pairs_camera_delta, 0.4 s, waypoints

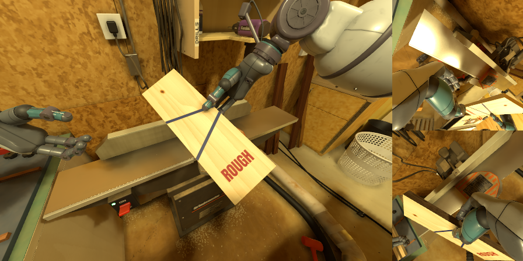R 33 -61 358, -75 65 -11, 12 30 95, 13, tips 21 41 153, 28 74 154, 6 74 154. L -285 -1 302, 100 -6 7, 0 -76 -65, 50, tips 22 -23 153, 30 -93 155, 5 -93 154. Base. Head 0 40. Camera 1260, 0 -77 -64

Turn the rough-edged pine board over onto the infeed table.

R: position x=+32 y=+0 z=+16 rotation rx=-21.4 ry=+7.6 rz=+19.8 grip=-13 thumb thumb_x=+5 thumb_y=+31 thumb_z=-12 index index_x=+0 index_y=-22 index_z=-9 middle middle_x=+1 middle_y=-12 middle_z=-5 | L: position x=+102 y=-5 z=+12 rotation rx=+0.0 ry=-0.4 rz=-0.4 grip=-1 thumb thumb_x=+0 thumb_y=+0 thumb_z=+0 index index_x=+0 index_y=+0 index_z=+0 middle middle_x=+0 middle_y=+0 middle_z=+0 | base forward=+0 left=+0 turn_left=+0.0 | head pan=-0.1 tilt=+0.0
